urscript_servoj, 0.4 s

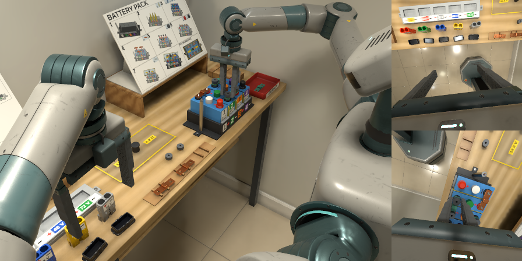R joints 110 64 -103 108 -80 92 127, 544 -407 133, -1 0 -100, 100 10 -1, 27. L joints 124 56 -92 119 -60 103 -113, 451 287 292, 0 0 -100, 0 -100 0, 128. Torso joints 618. Base. Camera 81 565 803, 41 -67 -62, -85 -53 0
servoj([1.9174, 1.1230, -1.8045, 1.8879, -1.4024, 1.6039, 2.2247]) # right
rq_move(202) # right
servoj([2.1671, 0.9719, -1.6113, 2.0854, -1.0497, 1.7891, -1.9757]) # left
rq_move(0) # left
set_torso([0.618])
set_base([0.000, 0.000, 0.0000])

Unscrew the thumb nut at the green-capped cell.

servoj([1.9031, 1.1235, -1.7860, 1.8864, -1.4057, 1.6129, 1.9662]) # right
rq_move(255) # right
